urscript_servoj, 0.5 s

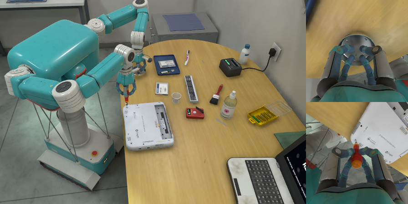R joints 108 33 -69 91 103 -98 148, 444 -24 886, 1 -2 -100, 41 -91 2, 17, tips 0 -16 122, 14 0 122, 0 14 122, -16 0 122. L joints 79 87 -68 140 -85 82 16, 332 292 775, 0 0 -100, 58 -82 0, 22, tips 0 18 123, 18 0 123, 0 -18 123, -18 0 123. Torso joints 250. Base. Camera 921 -764 1674, -30 65 -69, 90 44 3
servoj([1.8773, 0.5713, -1.1992, 1.5849, 1.7906, -1.7033, 2.5838]) # right
rq_move(221) # right
set_thumb([0.000, -0.016, 0.122]) # right
set_index([0.014, 0.000, 0.122]) # right
set_middle([0.000, 0.014, 0.122]) # right
set_ring([-0.016, 0.000, 0.122]) # right
servoj([1.3828, 1.5193, -1.1854, 2.4430, -1.4836, 1.4260, 0.2852]) # left
rq_move(211) # left
set_thumb([0.000, 0.018, 0.123]) # left
set_index([0.018, 0.000, 0.123]) # left
set_middle([0.000, -0.018, 0.123]) # left
set_ring([-0.018, 0.000, 0.123]) # left
set_torso([0.250])
set_base([0.000, 0.000, 0.0000])

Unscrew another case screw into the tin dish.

servoj([1.8695, 0.5664, -1.2005, 1.5921, 1.7850, -1.6957, 2.5909]) # right
rq_move(251) # right
set_thumb([0.000, 0.006, 0.107]) # right
set_index([-0.016, 0.009, 0.101]) # right
set_middle([0.005, -0.021, 0.093]) # right
set_ring([0.014, 0.009, 0.101]) # right
set_base([0.000, 0.000, -0.0001])
